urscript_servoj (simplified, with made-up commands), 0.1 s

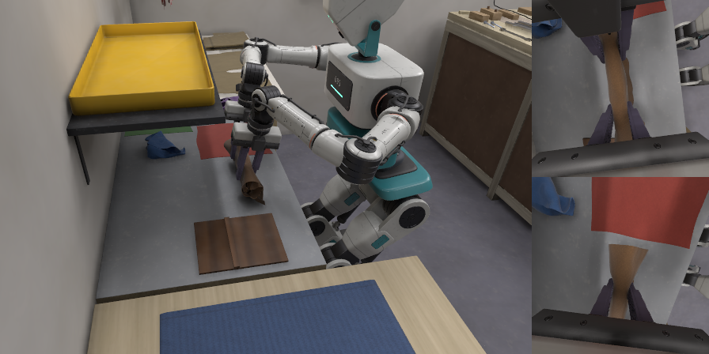R joints 96 9 -85 90 -95 87 -9, 477 51 70, 21 12 -97, -98 1 -21, 30. L joints 93 47 -81 110 88 -88 -29, 479 169 71, 20 -12 -97, -98 1 -21, 29. Torso joints 211. Base. Camera 657 1172 756, -19 -80 -56, -97 22 1
right: servoj([1.6757, 0.1609, -1.4874, 1.5660, -1.6539, 1.5197, -0.1621])
right: rq_move(195)
left: servoj([1.6161, 0.8252, -1.4101, 1.9140, 1.5405, -1.5366, -0.5076])
left: rq_move(197)
set_torso([0.211])
set_base([0.000, 0.000, 0.0000])

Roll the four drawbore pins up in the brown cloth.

right: servoj([1.6714, 0.1646, -1.4896, 1.5820, -1.6594, 1.5159, -0.1419])
right: rq_move(207)
left: servoj([1.6094, 0.8335, -1.4123, 1.9316, 1.5344, -1.5311, -0.4997])
left: rq_move(209)
set_base([0.000, 0.000, -0.0003])
